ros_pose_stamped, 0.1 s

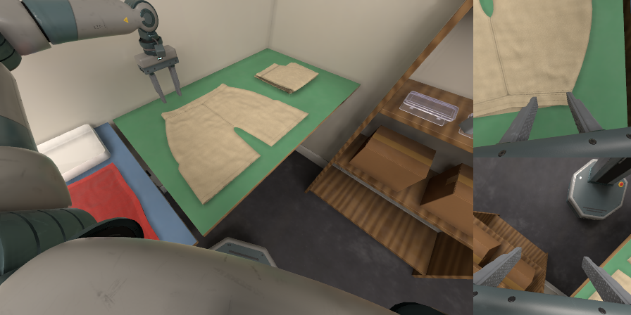R 435 -404 318, 0 0 -100, 0 100 0, 128. L 637 430 120, 0 0 -100, -85 53 0, 61. Base. Head 14 54. Camera 125 18 520, 56 14 -82, 25 -97 0
right_pose: {position: {x: 0.4354, y: -0.4043, z: 0.3182}, orientation: {x: 0.000, y: -1.000, z: -0.001, w: 0.001}}
right_gripper: {position: 0.1280}
left_pose: {position: {x: 0.6374, y: 0.4305, z: 0.1198}, orientation: {x: 0.485, y: -0.875, z: 0.000, w: 0.001}}
left_gripper: {position: 0.0610}
base: {forward: 0.0000, left: 0.0000, turn_left: 0.000}
head: {pan: 0.250, tilt: 0.951}

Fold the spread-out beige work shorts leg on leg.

right_pose: {position: {x: 0.4352, y: -0.4043, z: 0.3184}, orientation: {x: 0.000, y: -1.000, z: -0.001, w: 0.001}}
left_pose: {position: {x: 0.6388, y: 0.4565, z: 0.0898}, orientation: {x: 0.484, y: -0.875, z: 0.000, w: -0.001}}
left_gripper: {position: 0.0550}
base: {forward: 0.0001, left: -0.0001, turn_left: 0.000}
